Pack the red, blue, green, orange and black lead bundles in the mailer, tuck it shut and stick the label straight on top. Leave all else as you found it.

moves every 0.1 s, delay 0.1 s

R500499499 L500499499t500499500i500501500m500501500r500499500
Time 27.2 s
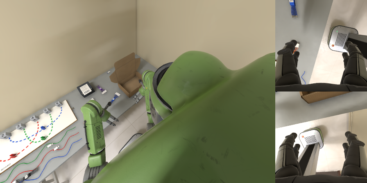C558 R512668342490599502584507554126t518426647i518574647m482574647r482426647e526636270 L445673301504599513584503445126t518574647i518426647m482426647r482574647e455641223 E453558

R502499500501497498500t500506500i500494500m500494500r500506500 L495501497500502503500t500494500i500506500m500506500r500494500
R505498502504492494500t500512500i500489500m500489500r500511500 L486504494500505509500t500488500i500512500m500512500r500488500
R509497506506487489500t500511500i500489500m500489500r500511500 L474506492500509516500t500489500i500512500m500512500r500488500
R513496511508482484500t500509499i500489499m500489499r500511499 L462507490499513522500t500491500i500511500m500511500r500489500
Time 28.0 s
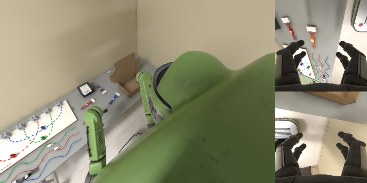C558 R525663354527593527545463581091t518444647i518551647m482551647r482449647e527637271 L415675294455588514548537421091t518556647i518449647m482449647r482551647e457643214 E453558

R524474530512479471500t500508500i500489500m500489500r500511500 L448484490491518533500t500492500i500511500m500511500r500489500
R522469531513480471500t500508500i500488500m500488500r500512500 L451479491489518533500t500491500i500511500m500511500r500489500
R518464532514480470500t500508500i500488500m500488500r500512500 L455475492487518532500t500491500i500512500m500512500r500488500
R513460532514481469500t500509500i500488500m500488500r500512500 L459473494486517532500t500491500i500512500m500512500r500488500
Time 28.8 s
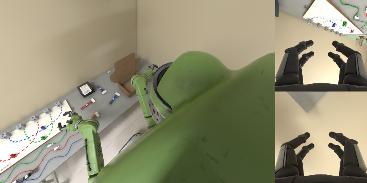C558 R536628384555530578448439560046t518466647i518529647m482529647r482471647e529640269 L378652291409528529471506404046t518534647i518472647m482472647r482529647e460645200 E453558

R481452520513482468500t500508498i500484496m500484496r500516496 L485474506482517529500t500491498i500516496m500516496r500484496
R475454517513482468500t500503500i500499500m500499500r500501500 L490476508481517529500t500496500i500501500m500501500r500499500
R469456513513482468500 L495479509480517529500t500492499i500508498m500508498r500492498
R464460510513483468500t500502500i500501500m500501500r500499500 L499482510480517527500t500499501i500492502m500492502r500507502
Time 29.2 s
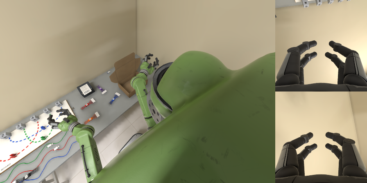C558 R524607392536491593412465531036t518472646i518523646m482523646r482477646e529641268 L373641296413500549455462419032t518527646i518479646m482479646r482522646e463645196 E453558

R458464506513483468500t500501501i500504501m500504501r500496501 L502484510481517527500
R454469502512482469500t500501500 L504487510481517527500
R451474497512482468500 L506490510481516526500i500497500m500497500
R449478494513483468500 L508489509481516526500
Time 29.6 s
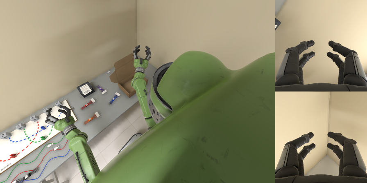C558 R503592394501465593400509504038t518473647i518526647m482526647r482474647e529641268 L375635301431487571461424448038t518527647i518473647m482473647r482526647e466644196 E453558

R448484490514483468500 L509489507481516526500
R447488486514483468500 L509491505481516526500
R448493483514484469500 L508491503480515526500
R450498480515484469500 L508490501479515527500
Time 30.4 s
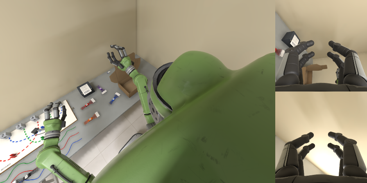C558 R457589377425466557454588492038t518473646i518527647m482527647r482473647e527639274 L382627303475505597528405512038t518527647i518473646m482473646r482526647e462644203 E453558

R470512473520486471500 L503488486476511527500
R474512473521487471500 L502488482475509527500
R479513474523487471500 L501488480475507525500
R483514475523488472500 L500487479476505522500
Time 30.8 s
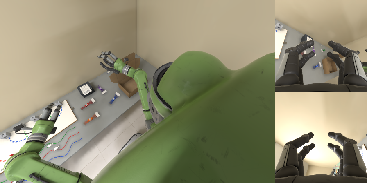C558 R445596365406489533495598519038t518473646i518527647m482527647r482473647e525639279 L383623295480533593565434537038t518527647i518473646m482473646r482526647e455642207 E453558

R487513477524489473500e494498517 L499488481480503517500
R491512479525489473500e493499518 L498490484485501513500
R494510482526490474500 L499493490491500508500
R496508484526492474500 L500497496
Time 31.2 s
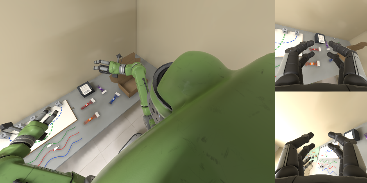C558 R440602355404518520526579555038t518473646i518527647m482527647r482473647e522638286 L382619288474548583577459548038t518527647i518473646m482473646r482526647e450639209 E453558

R498504486525493476500
R501500489523495478500
R502497492520497483500
R502495494515498488500
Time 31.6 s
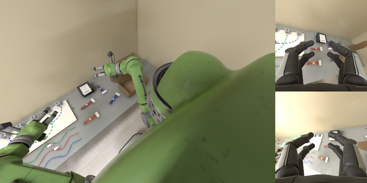C558 R440604351412540524541543580038t518473646i518527647m482527647r482473647e519635290 L382619288474549583577459548038t518527647i518473646m482473646r482526647e450639209 E453558

R502496496509499492500
hold
hold
hold
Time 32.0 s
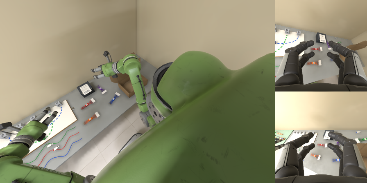C558 R440603350415545526544534583038t518473646i518527647m482527647r482473647e518634291 L382619288474549583577459548038t518527647i518473646m482473646r482526647e450639209 E453558

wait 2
R501499498 L502499498
hold
R501499498
hold
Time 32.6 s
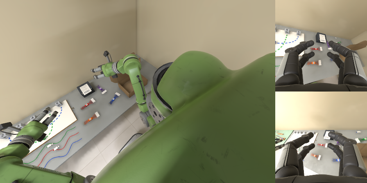C558 R440603350414545526543534583038t518473646i518527647m482527647r482473647e518634290 L382619288474549583577459548038t518527647i518473646m482473646r482526647e450639209 E453558

hold
R499504497501498499500
R497509494502496499500
R493516491502493498500
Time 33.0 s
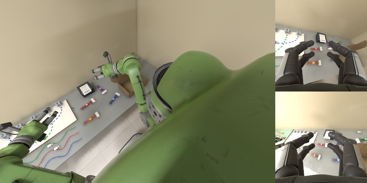C558 R439604349414545525542533585038t518473646i518527647m482527647r482473647e518634290 L382619288474549583577459548038t518527647i518473646m482473646r482526647e450639209 E453558

R489522488503489497500
R486528485505486496500
R483534482505484496500
R483535482505484496500
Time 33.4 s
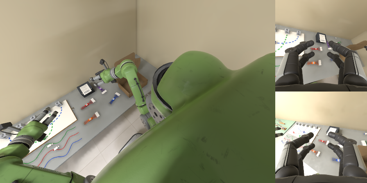C558 R433617342413549510525525594038t518473646i518527647m482527647r482473647e519637287 L382619288474549583577459548038t518527647i518473646m482473646r482526647e450639209 E453558

R484533483505485496500
R483533482505485495500
R483535481505484495500
R482536481506483495500
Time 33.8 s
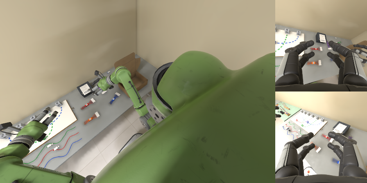C558 R425633334417555494503516599038t518473646i518527647m482527647r482473647e519639286 L382619288474549583577459548038t518527647i518473646m482473646r482526647e450639209 E453558

R482535481506483495500
R483534482505484495500
R484533482505485496500
R483533482505485496500
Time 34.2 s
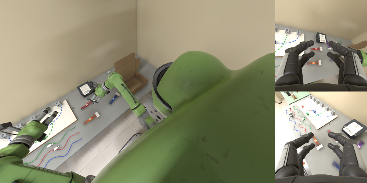C558 R417649326424562479480508598038t518473646i518527647m482527647r482473647e515640288 L382619288474549583577459548038t518527647i518473646m482473646r482526647e450639209 E453558

R482534481505484495500
R482535481505483495500
R482535482506484495500
R483533482506485496500
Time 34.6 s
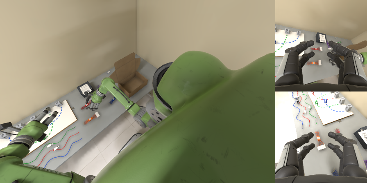C558 R409665317436569467456503590038t518473646i518527647m482527647r482473647e508639292 L382619288474549583577459548038t518527647i518473646m482473646r482526647e450639209 E453558

R483532482505485496500
R485533483504486496500
R486533485504488496500
R489529489503492498500
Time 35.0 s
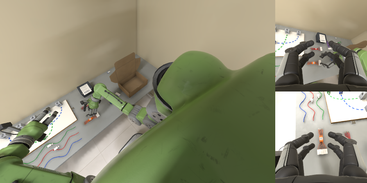C558 R402680309449575459438501578038t518473646i518527647m482527647r482473647e499638294 L383619288474549583577459548038t518527647i518473646m482473646r482526647e451639209 E453558

R493523492502496499500
R497516495 L502499500
R500510498501500500500
R501504499
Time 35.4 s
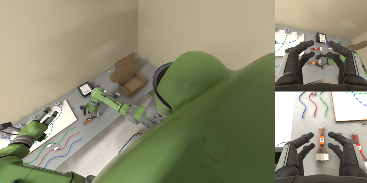C558 R400688307451577458435500576038t518473646i518527647m482527647r482473647e497638294 L383619288474549583577459548038t518527647i518473646m482473646r482526647e451639209 E453558

R501501500
hold
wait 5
R501499500
hold
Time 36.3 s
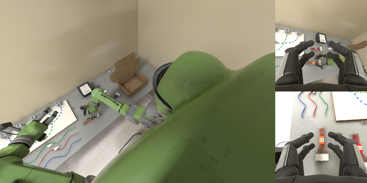C558 R400689307451577459435500576038t518473646i518527647m482527647r482473647e497638294 L383619288474549583577459548038t518527647i518473646m482473646r482526647e451639209 E453558

hold
R499504499
R498509498
R496516497
R495521496t500502501i500496500m500496500r500504500
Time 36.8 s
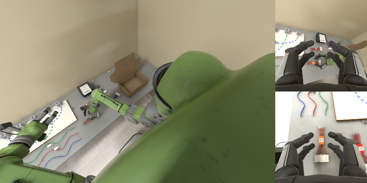C558 R398693307451577458435500576038t518473646i518527647m482527647r482473647e496637295 L383619288474549583577459548038t518527647i518473646m482473646r482526647e451639209 E453558

R496519497t500508501i500491500m500491500r500509500
R498515498t500512500i500487500m500487500r500513500
R499509498i500491500m500491500r500509500
R500506498t500508498i500490497m500490497r500510497
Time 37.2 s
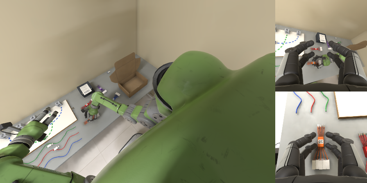C558 R397700306451577458435500576017t518483647i518517647m482517647r482483647e494637295 L383619288474549583577459548038t518527647i518473646m482473646r482526647e451639209 E453558

R500502499500500500500t500514494i500480491m500480491r500520491
Rt500520490i500471484m500470484r500530484
Rt500517491i500475486m500468483r500532483
Rt500510495i500485492m500472486r500528486
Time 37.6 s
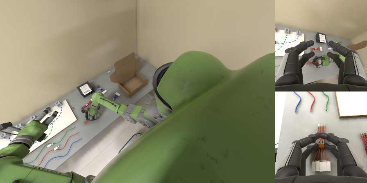C558 R397701306451577458435500576000t518493643i518503641m482515646r482485646e493637295 L383619288474549583577459548038t518527647i518473646m482473646r482526647e451639209 E453558

Rt500503498i500495498m500482492r500518492
Rt500496501i500505502m500492497r500509497
R501499500t500492502i500510503m500496499r500504499
R502496500t500494502i500509503
R502491501t500499500i500501500m500490496r500510496
R503482502t500511495i500485493m500478490r500522490
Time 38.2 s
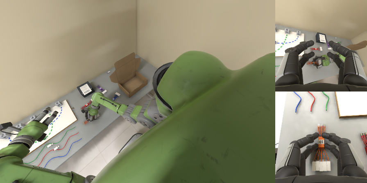C558 R397700306451577458435500576010t518486645i518511644m482516647r482484646e494637295 L383619288474549583577459548038t518527647i518473646m482473646r482526647e451639209 E453558

R505474502t500519491i500474486m500468483r500532483
R505467503i500479488
R505462503t500509496i500487493m500472486r500527486
R505458503t500502499i500497498m500482492r500518492e501500501 Le499499500
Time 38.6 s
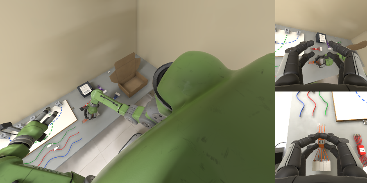C558 R398688307451577459435500576000t518493642i518503641m482515646r482485646e496637295 L383619288474549583577459548038t518527647i518473646m482473646r482526647e451639209 E453558

R505458503t500495502i500506503m500491497r500508497
R504466503499500500500t500492503i500510504m500496499r500504499
R503477502
R502488501t500504498i500495498m500484494r500516494
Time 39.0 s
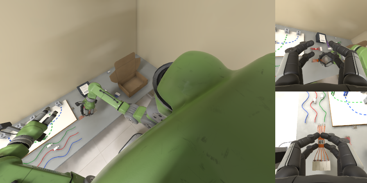C558 R400671308451576458436500576006t518487645i518509644m482516646r482484646e496636295 L383618288474549583577459548038t518527647i518473646m482473646r482526647e451638209 E453558

R501496500t500515493i500480490m500473487r500528487
Rt500519491i500475486m500468483r500532483
Rt500513494i500482490
Rt500505497i500492495m500477489r500523489
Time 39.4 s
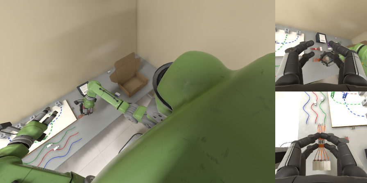C558 R400670309451576458435500576000t518493642i518503641m482515646r482485646e496635296 L383618288474549583577459548038t518527647i518473646m482473646r482526647e451638209 E453558

Rt500498501i500501501m500486495r500513495
R503499501501501500500t500491503i500511504m500496499r500504499
R507499506501503500500
R514499512501505500500t500497501i500504502m500492497r500509497
R521499518501508500500t500510496i500487494m500479491r500521491
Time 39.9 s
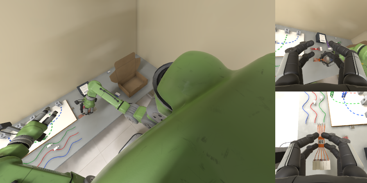C558 R402670311450577460438500578011t518485645i518512645m482516647r482484647e499636295 L383618288474549583577459548038t518527647i518473646m482473646r482526647e451638209 E453558

R528499525502511500500t500519491i500475486m500468483r500531483
R534500532502513500500t500517492i500477487m500468483r500532483
R538500535502515500500t500510495i500486492m500471485r500529485
R539500536503516500500t500503498i500496498m500481491r500519491
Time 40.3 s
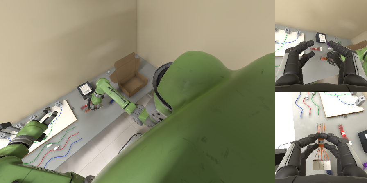C558 R415670323444578472452498588000t518493642i518503641m482515646r482485646e509639292 L383618288474549583577459548038t518527647i518473646m482473646r482526647e451638209 E453558

R538500536503516499500t500495502i500506503m500490497r500509497
R538500537503516499500t500492503i500511505m500496499r500504499
R538501536503516499500i500510504
R537501534503515499500t500503499i500497498m500485494r500515494
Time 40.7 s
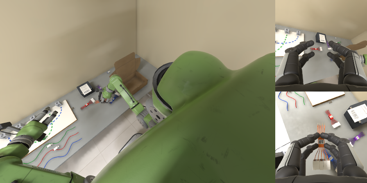C558 R431670340439579489475494597007t518487645i518510644m482516647r482484647e517640289 L383618288474549583577459548038t518527647i518473646m482473646r482526647e450638209 E453558

R535501533503515500500t500514493i500481490m500474487r500526487
R536501536504517500500t500519490i500474485m500468482r500532482
R538502536504517499500t500513493i500481490r500531483
R539502537504517499500t500506498i500491496m500476489r500524489
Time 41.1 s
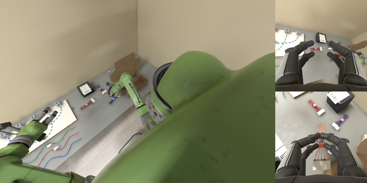C558 R447671356439579508499490599000t518493642i518503640m482515646r482485646e521641286 L383618288474549583577459548038t518527647i518473646m482473646r482526647e450638209 E453558

R537502536504517499500t500499501i500501501m500486495r500515495
R535502534503517499500t500492503i500511504m500496499r500504499
R534502535503517499500
R534502537504518499500t500497501i500504502m500492497r500509497
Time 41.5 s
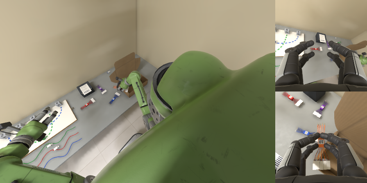C558 R463672373444579526524486596004t518488644i518508643m482516647r482484647e523641286 L383618288474549583577459548038t518527647i518473646m482473646r482526647e450638209 E453558

R534501538504518500500t500509496i500488495m500479491r500521491
R534501539503518500500t500518491i500475486m500469483r500532483
R534501539503518499500t500517492i500477487m500468483
R534501540504519499500t500510495i500486492m500471485r500529485
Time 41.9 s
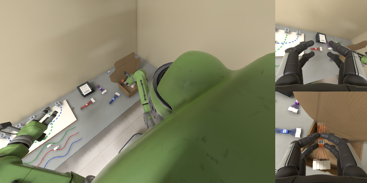C558 R478673390453577543548482586000t518492642i518503641m482515646r482485646e523641291 L383618288474549583577459548038t518527647i518473646m482473646r482526647e450638209 E453558

R531501537504518500500t500502499i500496498m500481491r500519491
R527501532503515500500t500495502i500505503m500490497r500510497
R521500525502512500500t500491503i500511505m500496499r500504499
R514500517502508499500t500493503i500510504
